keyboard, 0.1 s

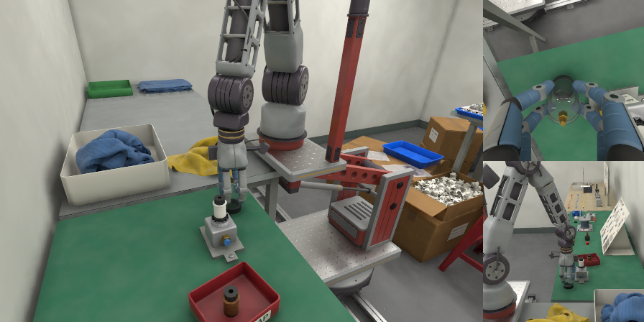R -21 387 582, 0 100 0, 21 0 -98, 26, tips 20 -21 145, 18 21 145, -18 20 145, -18 -21 145. Camera 433, 1 45 89, 100 -1 0

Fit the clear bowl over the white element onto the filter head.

> r1 x15 thumb 0 -2 1 index 0 2 2 middle 0 2 1 ring 0 -2 1
